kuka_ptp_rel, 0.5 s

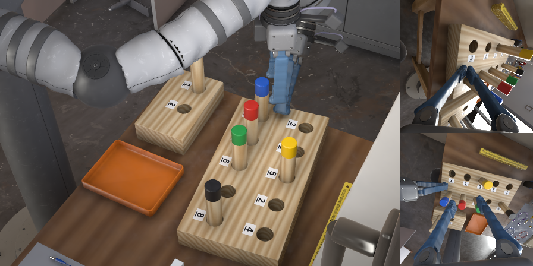R joints 76 14 -63 66 117 -134 82, 640 -87 235, 0 0 -100, 24 -97 0, 54. L joints 57 13 -53 47 117 -91 37, 640 17 65, -9 -66 -75, -11 -74 67, 0. Camera 749 -983 1073, -19 65 -73, 97 23 -5

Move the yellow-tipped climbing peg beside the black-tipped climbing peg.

R: PTP_REL {A1 -5.03, A2 1.26, A3 1.60, A4 -8.45, A5 -12.06, A6 10.60, A7 -6.87}
